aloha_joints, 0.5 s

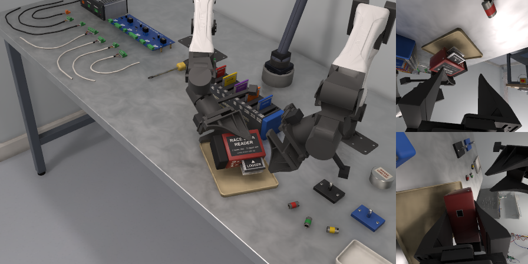R joints 47 41 95 -16 59 80, 365 205 67, 14 90 -42, 18 40 90, 49. L joints -22 12 98 72 44 -93, 392 334 108, 24 -68 -70, 94 34 0, 75. Camera 1086 800 839, -53 -57 -63, -75 66 4
[-0.380, 0.216, 1.716, 1.250, 0.770, -1.625, 1.00, 0.816, 0.717, 1.652, -0.288, 1.036, 1.405, 0.65]

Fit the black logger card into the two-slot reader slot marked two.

[-0.390, 0.222, 1.708, 1.257, 0.770, -1.633, 1.00, 0.825, 0.772, 1.616, -0.309, 1.050, 1.413, 0.51]
